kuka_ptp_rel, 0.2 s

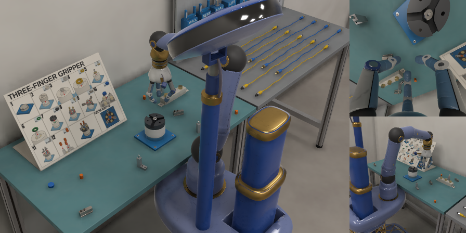R joints -71 -18 -73 111 -18 76 -21, 382 -91 123, -1 1 -100, 91 42 0, 36, tips 0 -25 146, 23 13 146, -23 13 146. Torso joints 390. Base. Camera -679 967 1170, 54 -58 -61, -73 -68 1

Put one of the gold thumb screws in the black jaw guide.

PTP_REL {A1 -12.07, A2 -2.51, A3 -13.71, A4 -4.48, A5 -3.41, A6 0.39, A7 -10.18}
GRIP(36.0)
SET_thumb({thumb_x 0.0, thumb_y 1.8, thumb_z 0.8})
SET_index({index_x -0.9, index_y -0.9, index_z 0.9})
SET_middle({middle_x 0.9, middle_y 0.1, middle_z 0.9})
